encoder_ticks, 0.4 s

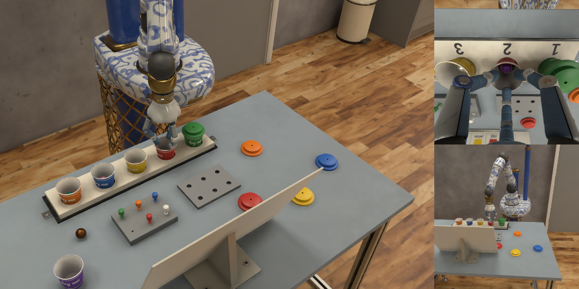R joints 25 21 -4 125 3 34 -92, 383 -173 83, 0 0 -100, 48 88 0, 30, tips 0 -23 146, 20 11 146, -20 12 146. Torso joints 582. Base. Camera 1257 -663 949, -59 46 -66, 59 81 4
2330,2289,2004,3470,2077,2432,1005,30,0,-23,146,20,11,146,-20,12,146,582,0,0,2048

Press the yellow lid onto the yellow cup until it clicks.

2312,2281,2006,3456,2072,2451,1026,26,0,-19,144,14,8,143,-14,8,143,582,0,0,2048
